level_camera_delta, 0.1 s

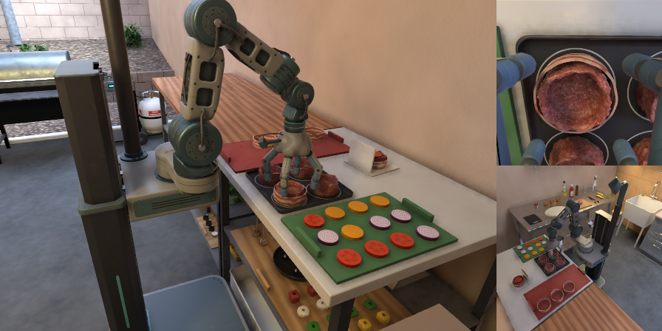R 132 465 856, 1 100 0, 37 0 93, 120, tips 0 -70 158, 70 0 158, 0 69 158, -70 0 158. Base. Camera 527, 0 44 90, 100 -1 0

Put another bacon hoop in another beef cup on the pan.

R494488545500500501501t500499500i501500500m500500500r499500500
